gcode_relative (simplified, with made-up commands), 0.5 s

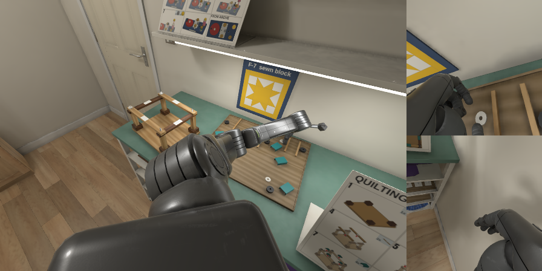R 278 -377 204, -25 4 -97, 95 -16 -26, 96, tips 15 -12 123, 21 106 124, 4 106 125, -13 107 122, -28 104 102. L 518 589 23, 0 0 -100, -38 -93 0, 19, tips 17 -23 107, 17 -71 108, 6 -44 74, -10 -40 66, -21 -40 59. Base. Head 79 44. Camera 8 81 621, 13 71 -69, 98 -19 0

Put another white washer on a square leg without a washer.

T2 G91 G1 X0.1 Y0.2 Z-16.7 A0.0 B0.0 C0.0 S19.0
